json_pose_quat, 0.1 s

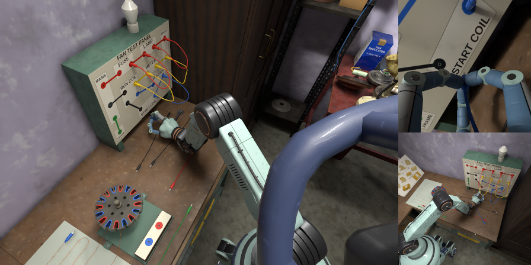R 629 -305 89, 98 -19 -8, -8 0 -100, 6, tips 0 -11 129, 11 3 131, -11 4 131. Base. Camera 140 236 852, 26 -58 -77, -88 -46 5
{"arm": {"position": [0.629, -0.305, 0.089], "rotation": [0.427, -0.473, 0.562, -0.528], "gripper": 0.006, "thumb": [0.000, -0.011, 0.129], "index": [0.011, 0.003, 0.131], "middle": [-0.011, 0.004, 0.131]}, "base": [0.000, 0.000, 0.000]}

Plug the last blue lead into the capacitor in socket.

{"arm": {"position": [0.601, -0.305, 0.133], "rotation": [0.385, -0.535, 0.531, -0.533], "gripper": 0.000, "thumb": [0.000, -0.008, 0.127], "index": [-0.001, 0.000, 0.123], "middle": [0.000, 0.000, 0.123]}}
